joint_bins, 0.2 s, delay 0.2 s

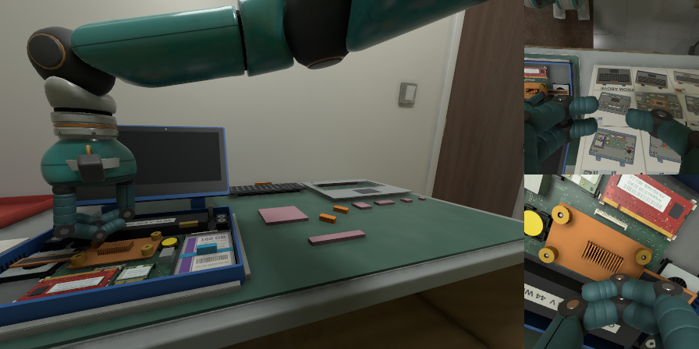R joints 120 16 -86 72 97 -80 -39, 470 134 22, 0 0 -100, -50 87 0, 0, tips 0 25 97, 12 -13 112, -12 -11 112. L joints 109 103 -52 119 119 -108 -42, 371 342 251, 0 1 -100, 1 100 1, 24, tips 0 22 129, 12 -20 131, -12 -20 130. Torso joints 400. Base. Camera 188 -24 164, 95 -25 -18, -25 -97 0

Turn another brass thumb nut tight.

127 126 127 126 127 129 129 0 128 129 129 128 128 128 128 128 128 128 128 128 128 128 128 128 49 128 128 128 128 128 128 128 128 128 128 128 128 128
